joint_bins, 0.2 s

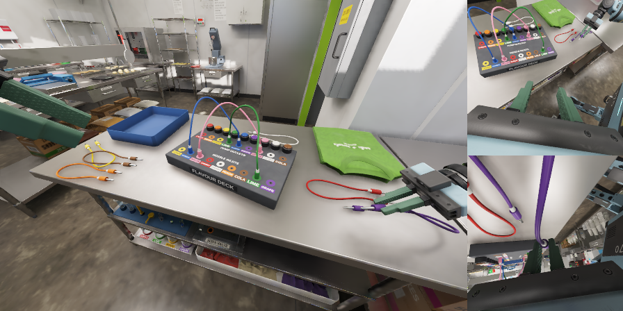R joints 129 84 -101 99 140 -76 98, 443 -367 958, 1 77 -64, -100 1 0, 14. L joints 142 69 -64 123 122 -77 4, 393 203 1196, 34 -61 -71, -88 -48 -1, 46. Torso joints 370. Base. Head 0 37. Camera 214 0 1285, 80 0 -60, 0 -100 0

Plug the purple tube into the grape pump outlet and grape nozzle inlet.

141 110 135 119 119 92 124 0 128 128 128 129 128 128 128 107 129 128 128 128 128 128
